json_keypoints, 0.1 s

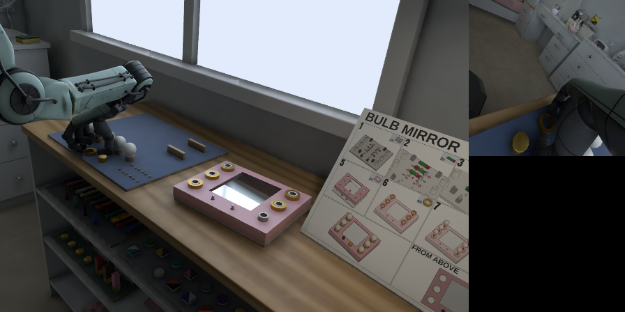R 461 213 6, -1 2 -100, -57 82 2, 28, tips 22 24 129, 22 89 130, 8 53 90, -14 49 79. Base. Camera -21 -716 498, 69 58 -43, 67 -74 9
{"arm": {"points": [462.1, 210.8, 125.8, 474.3, 193.4, 5.3, 447.4, 232.6, 6.4], "thumb": [21.7, 24.1, 128.8], "index": [21.9, 88.9, 130.2], "middle": [8.0, 52.6, 89.5], "ring": [-13.5, 48.6, 79.4]}, "base": [0.0, 0.0, 0.000]}

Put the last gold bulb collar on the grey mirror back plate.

{"arm": {"points": [462.0, 211.0, 123.3, 472.1, 196.5, 2.9, 449.4, 229.7, 3.7], "thumb": [22.6, 29.1, 128.8], "index": [22.9, 83.9, 130.3], "middle": [8.0, 52.7, 88.8], "ring": [-13.5, 48.4, 79.2]}}
